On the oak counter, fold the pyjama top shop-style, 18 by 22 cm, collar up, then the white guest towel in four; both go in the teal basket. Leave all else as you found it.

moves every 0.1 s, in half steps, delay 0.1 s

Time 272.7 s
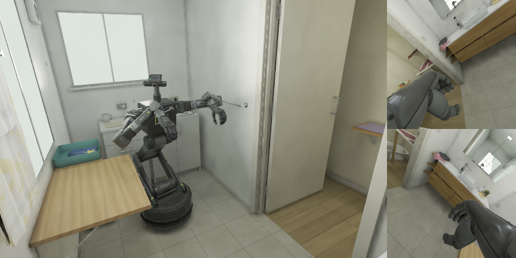C519 R461619557511598486561483422039t515520624i521574625m504574625r487574622l472576609e379622568 L542619621511598486439517577040t515481624i521426626m504426626r487426622l472423609e550598718

B491515459
B489518451
B488521444
B488523438
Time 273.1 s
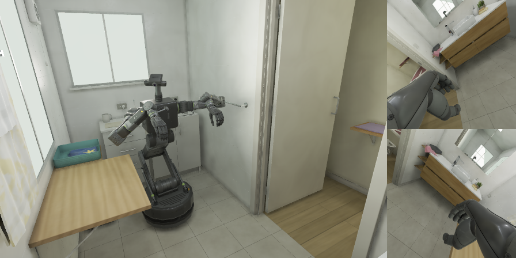C519 R446619560509598485550482415039t515520624i521574625m504574625r487574622l472576609e368622581 L534619612509598485450517585040t515481624i521426626m504426626r487426622l472423609e555598709

B486525433
B485526429
B484529423
B484530420
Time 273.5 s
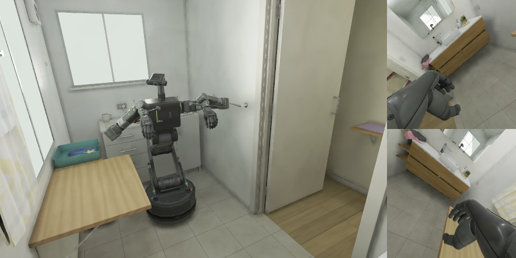C519 R424619568506598483531483407039t515520624i521574625m504574625r487574622l472576609e352622604 L521619601506598484469517593040t515481624i521426626m504426626r487426622l472423609e561598692

B484531418
B483531417
B483530419
B484530419
